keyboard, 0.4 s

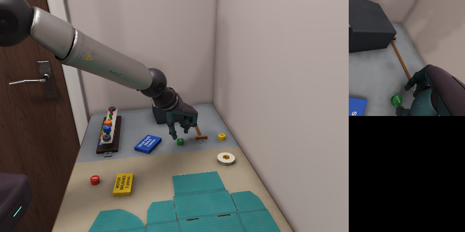R 7 439 746, 1 100 0, 71 0 70, 21, tips 16 22 124, 15 73 126, 6 44 74, -10 40 66, -22 39 59. Base. Camera 483, -1 45 89, 100 3 0

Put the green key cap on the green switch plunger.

> f18
